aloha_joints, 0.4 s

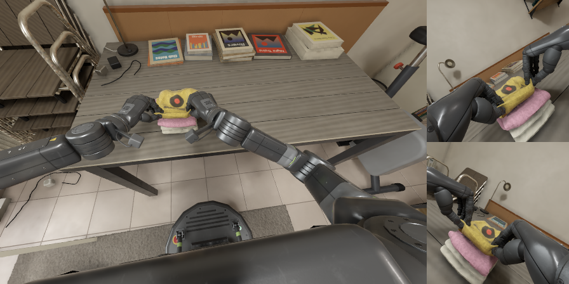R joints 45 26 -53 126 2 -66 55, 504 8 850, 45 34 -83, 81 24 53, 0, tips 16 41 124, 23 54 127, 6 42 123, -12 47 121, -28 48 109. L joints 79 63 -89 129 4 -38 87, 508 123 851, 42 -37 -83, -79 29 -54, 1, tips 17 -37 125, 21 -53 126, 3 -52 126, -12 -47 122, -28 -49 109. Torso joints 182. Base. Head -9 52. Camera 146 -10 1252, 48 -9 -87, -15 -99 3
[1.371, 1.097, -1.550, 2.245, 0.073, -0.658, 1.518, 0.01, 0.017, -0.037, 0.125, 0.021, -0.053, 0.126, 0.003, -0.052, 0.126, -0.012, -0.047, 0.122, -0.028, -0.049, 0.109, 0.778, 0.451, -0.921, 2.192, 0.037, -1.150, 0.953, 0.00, 0.016, 0.041, 0.124, 0.023, 0.054, 0.127, 0.006, 0.042, 0.123, -0.012, 0.047, 0.121, -0.028, 0.048, 0.109, 0.182, 0.000, 0.000, 0.000, -0.150, 0.902]

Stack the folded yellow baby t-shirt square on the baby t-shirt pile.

[1.371, 1.099, -1.553, 2.246, 0.082, -0.656, 1.515, 0.00, 0.020, -0.074, 0.105, 0.019, -0.028, 0.115, 0.005, -0.041, 0.120, -0.012, -0.047, 0.122, -0.028, -0.049, 0.109, 0.776, 0.451, -0.923, 2.194, 0.041, -1.158, 0.952, 0.00, 0.020, 0.076, 0.104, 0.018, 0.029, 0.115, 0.005, 0.037, 0.119, -0.012, 0.047, 0.121, -0.028, 0.048, 0.109, 0.182, 0.000, 0.000, 0.000, -0.151, 0.902]
